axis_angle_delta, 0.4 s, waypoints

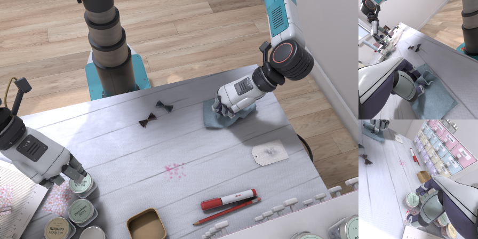R 578 -155 834, 0 0 -100, 71 70 0, 64, tips 15 8 122, 24 87 123, 6 87 123, -8 31 78, -18 32 71. L 499 265 763, 0 -2 -100, 5 100 -2, 9, tips 16 -36 119, 23 -61 122, 6 -60 121, -8 -28 69, -16 -31 59. Camera 823 -4 1405, -45 18 -88, 30 95 5

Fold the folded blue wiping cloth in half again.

right position: 0.0 0.0 0.0; gripper: 6.4; thumb: 0.0 -0.1 0.0; index: 0.0 0.0 0.0; middle: 0.0 0.0 0.0; ring: 0.0 0.0 0.0; little: 0.1 0.0 0.0
left position: -0.1 0.3 0.8; rotation: 0.92 -0.11 0.36 1.1; gripper: 2.4; thumb: -0.1 1.2 0.2; index: 0.1 -0.9 0.1; middle: 0.0 -1.0 0.2; ring: 0.0 -0.1 0.2; little: 0.0 0.0 0.5
